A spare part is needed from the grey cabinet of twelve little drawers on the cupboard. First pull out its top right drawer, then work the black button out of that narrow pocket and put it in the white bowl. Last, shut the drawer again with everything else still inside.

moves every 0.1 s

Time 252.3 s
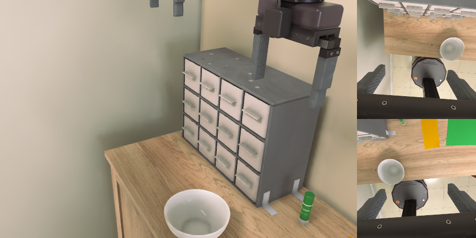C529 R539551367500600500549500413110e491476305 L491537446500600500549500413110e417471423

R499499499 L499500499500500500467
L501503496500500499500
L505508492501500498500e501501501
L511516487502500497500e501504504
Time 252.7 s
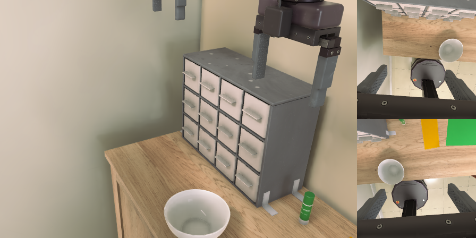C529 R539551367500600500549500413110e491476306 L492539445501600500549500413103e417471424

R498500498 L518524480503500495500e504509509
L523531475504500493500e507515513
L526534473504500492500e512519512
R499500499 L527535473504500492500
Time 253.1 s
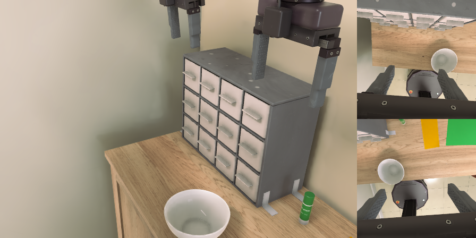C529 R539551367500600500549500413110e491476306 L502551436510599506549500413077e418476429

L527535473504500492500
L527534472504500492500e523525504
L526534472504500492500e526528502
L525533473504500493500e525526497
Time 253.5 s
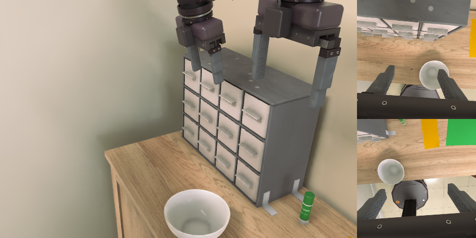C529 R539551367500600500549500413110e491476306 L516569423522597513549501413077e427486430

L524532475503500493500e525527494
L519525480503500494500e520523494
L513517486502500495500e515515494
L506508492501500497500
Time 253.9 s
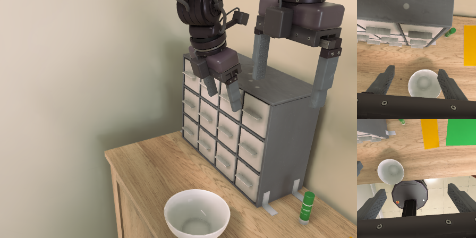C529 R539551367500600500549500413110e491476305 L524579415529594517549500413077e435494428

hold
hold
L499499500
hold
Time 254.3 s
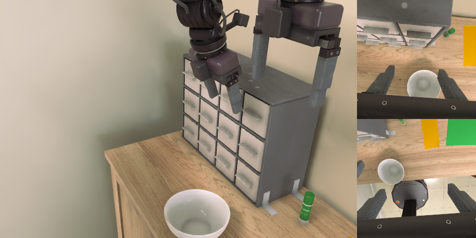C529 R539551367500600500549500413110e491476305 L524579415530594517549500413077e436494428

L501502501
L505505503
L511511507
L518517511
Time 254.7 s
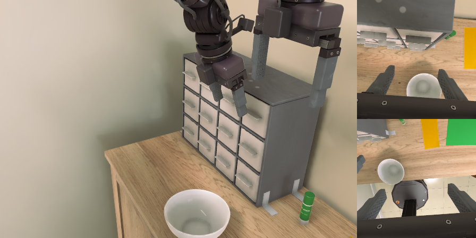C529 R539551367500600500549500413110e491476306 L528583417530594517549500413077e438497427

L521518512e517524490
L520516511e516525490
L516513509
L513510507
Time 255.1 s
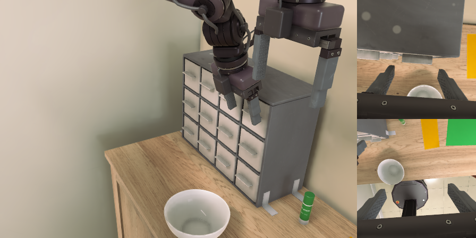C529 R539551367500600500549500413110e491476306 L537590422529594517549500413077e444505423

L510507506
L508506505
L505503503
L501501501
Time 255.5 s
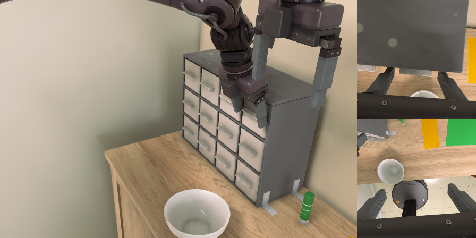C529 R539551367500600500549500413110e491476305 L541593424530594517549500413077e447509419

hold
L497499500500500500496
hold
hold
hold
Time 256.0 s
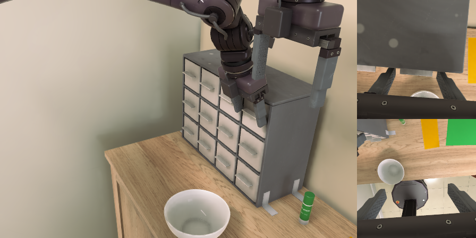C529 R539551367500600500549500413110e491476305 L541593424529594517549500413073e447509419

L499499500500500499496
hold
L498500500500500500496
hold
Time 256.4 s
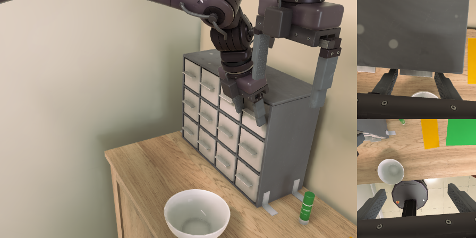C529 R539551367500600500549500413110e491476305 L541593424530594517549500413065e447509420

L497499499500500500496
L498499499
L498499500500500500496
hold
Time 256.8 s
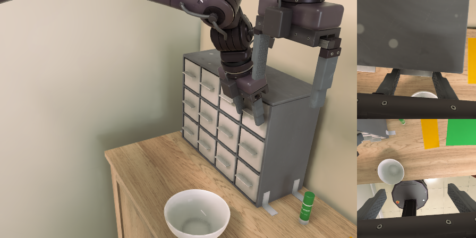C529 R539551367500600500549500413110e491476305 L541593424530594517549500413057e447509420

L498499499500500500496
hold
L498499499500500500496
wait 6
L497499498
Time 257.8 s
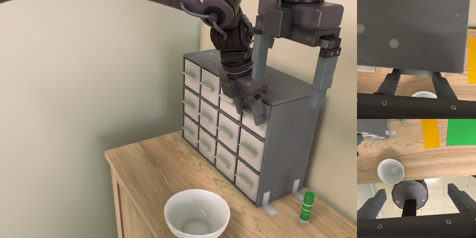C529 R539551367500600500549500413110e491476305 L541593424530594517549500413055e447509420

hold
hold
hold
L493499496
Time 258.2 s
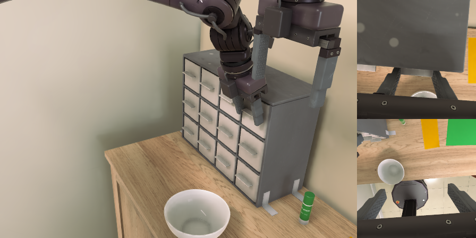C529 R539551367500600500549500413110e491476305 L540593424530594517549500413055e447509420

L486499493
L478499488
L472499485
L468499483
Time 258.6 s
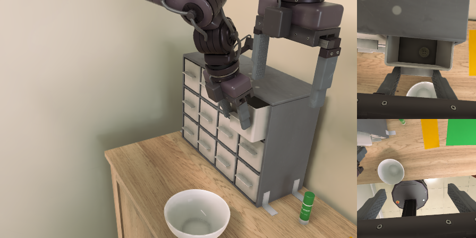C529 R539551367500600500549500413110e491476305 L532593419530594517549500413055e442506427

L467499482
L466499481
L467499482
L474499485e493496506
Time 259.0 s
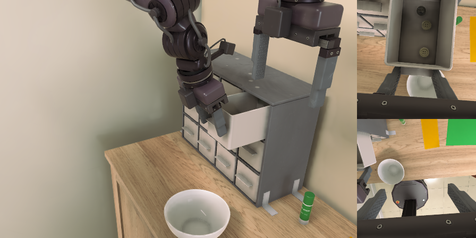C529 R539551367500600500549500413110e491476305 L518593412531594517549500413055e435504434

L482499490499500501510e496495502
L490499494e499499501
hold
L498499499
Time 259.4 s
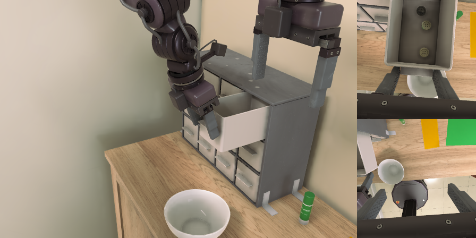C529 R539551367500600500549500413110e491476306 L514593409531594517549500413065e434503435

hold
hold
hold
hold
L497493498501503502496
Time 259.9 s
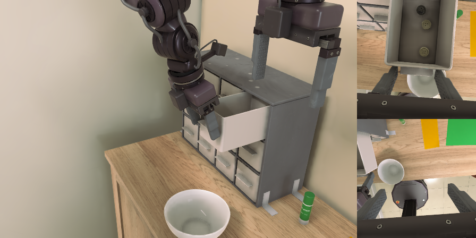C529 R539551367500600500549500413110e491476305 L513592409530594517549500413065e434503435

L496484496501507503500
L494472494501512505500
L492464492502516507500
L496463493502522508496
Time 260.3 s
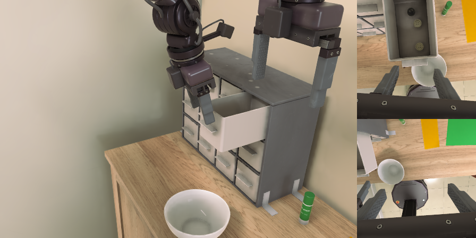C529 R539551367500600500549500413110e491476305 L512582407526596514533505406061e432497434

L501469496503527509500e503481484
L510483501503531508496e508487482
L517496505503534507500e513496481
L521502508504536507496
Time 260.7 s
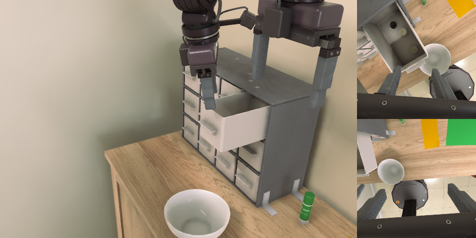C529 R539551367500600500549500413110e491477306 L516574407518598508487510401053e434491427

L521503509504536506500
L520503509503535506496
L520503509503535506500
L519502508504534505496
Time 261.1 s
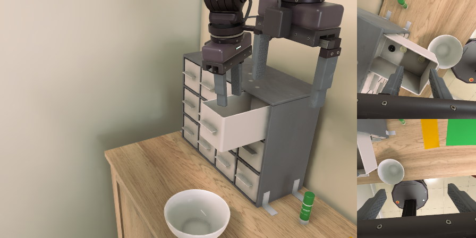C529 R539551367500600500549500413110e491477306 L527576412511599504433510427041e442493416

L517502507503530504500
L512501505502523503496
L507500504502515502500e513516481
L502500502501507501500
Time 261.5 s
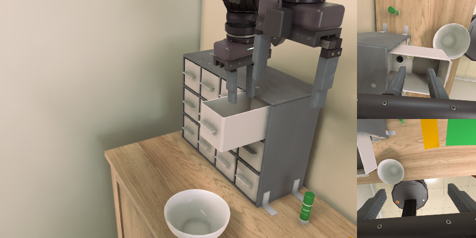C529 R539551366500600500549500413110e491476305 L533576414508600504413509451037e449497406

hold
hold
hold
hold
L496500500
